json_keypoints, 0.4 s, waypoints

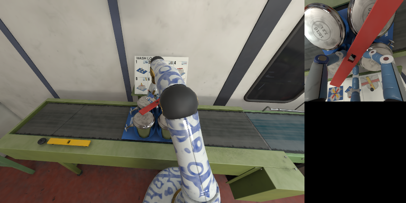R 552 160 220, 0 0 -100, 71 70 0, 45, tips 0 -32 147, 25 15 146, -24 16 146. Base. Camera 23 156 704, 73 4 -68, 6 -100 0
{"arm": {"points": [551.8, 160.4, 339.7, 529.4, 137.6, 219.6, 575.3, 183.0, 219.8], "thumb": [0.0, -32.2, 147.1], "index": [25.2, 15.4, 146.1], "middle": [-24.5, 15.8, 146.2]}, "base": [0.0, 0.0, 0.000]}

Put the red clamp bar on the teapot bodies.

{"arm": {"points": [552.9, 160.1, 330.3, 534.6, 141.5, 210.5, 570.3, 176.2, 210.1], "thumb": [0.0, -24.8, 145.2], "index": [22.2, 10.6, 144.8], "middle": [-21.9, 11.0, 145.1]}, "base": [0.0, 0.1, 0.000]}
